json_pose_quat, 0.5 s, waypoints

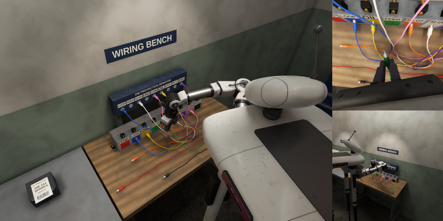R 604 220 1009, 12 11 -99, 63 -78 -1, 13. Base. Camera -212 439 1872, 73 -19 -65, -26 -97 -1
{"arm": {"position": [0.604, 0.220, 1.009], "rotation": [0.031, -0.940, -0.332, -0.076], "gripper": 0.013}, "base": [0.000, 0.000, 0.000]}

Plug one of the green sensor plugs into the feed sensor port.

{"arm": {"position": [0.644, 0.230, 0.913], "rotation": [0.017, -0.979, -0.188, -0.082], "gripper": 0.000}}
